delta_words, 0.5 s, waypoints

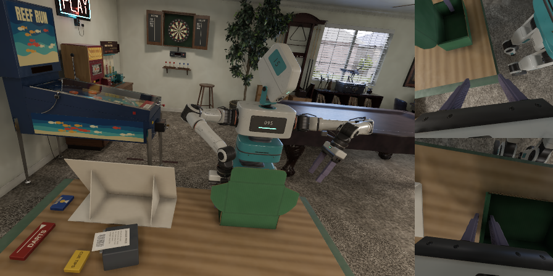R 118 674 848, 0 100 0, 100 0 0, 30. L 580 548 966, -37 93 -3, 6 6 100, 84. Base. Camera 1548, 3 38 92, 100 -9 0

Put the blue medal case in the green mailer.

R right 35 up 94 away 39 cw 9 tipright 2 L left 1 tipaway 0 open 36 B500500500
